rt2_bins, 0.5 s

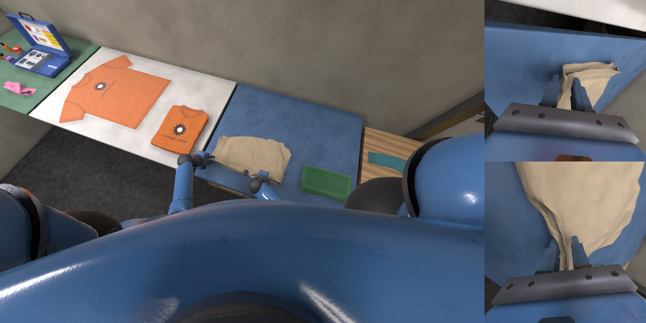R 356 -167 832, 42 -35 -84, 77 -36 53, 26. L 499 139 832, 37 -43 -82, 77 -36 53, 26. Base. Head -6 67. Camera 88 -6 1735, 38 -4 -92, -11 -99 0

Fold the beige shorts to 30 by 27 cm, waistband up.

0 118 132 128 133 140 128 185 119 133 129 134 138 128 185 128 128 128 128 128
